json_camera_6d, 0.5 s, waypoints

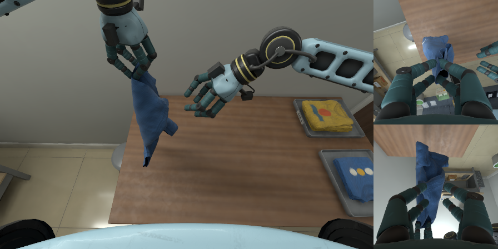R 19 -57 446, -70 40 60, 2 84 -54, 31, tips 19 -24 131, 19 23 131, -19 22 131, -19 -22 131. L -122 -133 408, 1 54 84, 96 23 -15, 0, tips 19 10 128, 19 -6 127, -19 -8 129, -19 8 128. Base. Head 0 57. Camera 793, 0 -54 -84
{"right": {"position": [0.019, -0.057, 0.446], "rotation": [0.718, 0.361, 0.595, 0.020, 0.844, -0.536], "gripper": 0.031, "thumb": [0.019, -0.024, 0.131], "index": [0.019, 0.023, 0.131], "middle": [-0.019, 0.022, 0.131], "ring": [-0.019, -0.022, 0.131]}, "left": {"position": [-0.122, -0.133, 0.408], "rotation": [0.274, -0.813, 0.514, 0.962, 0.229, -0.151], "gripper": 0.000, "thumb": [0.019, 0.010, 0.128], "index": [0.019, -0.006, 0.127], "middle": [-0.019, -0.008, 0.129], "ring": [-0.019, 0.008, 0.128]}, "base": [0.000, 0.000, 0.000], "head": [-0.001, 1.001]}

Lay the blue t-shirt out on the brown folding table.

{"right": {"position": [0.017, -0.049, 0.460], "rotation": [0.611, 0.415, 0.675, 0.020, 0.844, -0.537], "gripper": 0.036, "thumb": [0.019, -0.027, 0.131], "index": [0.019, 0.027, 0.131], "middle": [-0.019, 0.027, 0.131], "ring": [-0.019, -0.027, 0.131]}, "left": {"position": [-0.121, -0.133, 0.408], "rotation": [0.610, -0.668, 0.426, 0.793, 0.515, -0.327], "gripper": 0.000, "thumb": [0.019, -0.011, 0.117], "index": [0.019, 0.022, 0.108], "middle": [-0.019, 0.024, 0.106], "ring": [-0.019, -0.024, 0.106]}, "base": [0.000, 0.000, 0.000], "head": [-0.002, 1.002]}
